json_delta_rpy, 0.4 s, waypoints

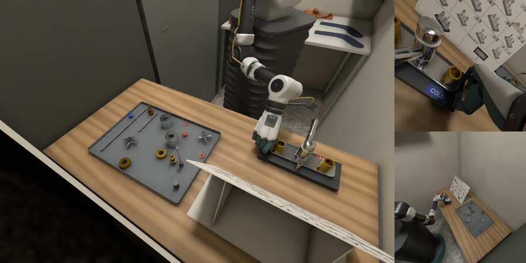R 467 -402 20, 0 0 -100, 57 -82 0, 14, tips 17 27 106, 17 67 108, 6 44 74, -10 40 66, -21 39 60. Base. Camera 710 -798 589, -59 27 -76, 47 88 -4

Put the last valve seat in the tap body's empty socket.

{"arm": {"position": {"x": -0.1, "y": -0.3, "z": -0.4}, "rotation": {"roll": 0.1, "pitch": 0.0, "yaw": -0.1}, "grip": 0.06, "thumb": {"thumb_x": 0.0, "thumb_y": 5.0, "thumb_z": 0.0}, "index": {"index_x": 0.9, "index_y": -7.2, "index_z": 0.1}, "middle": {"middle_x": 0.0, "middle_y": 0.0, "middle_z": 0.1}, "ring": {"ring_x": -0.2, "ring_y": -0.1, "ring_z": 0.2}, "little": {"little_x": 0.7, "little_y": 0.0, "little_z": -0.3}}, "base": {"forward": 0.0, "left": -0.1, "turn_left": 0.0}}
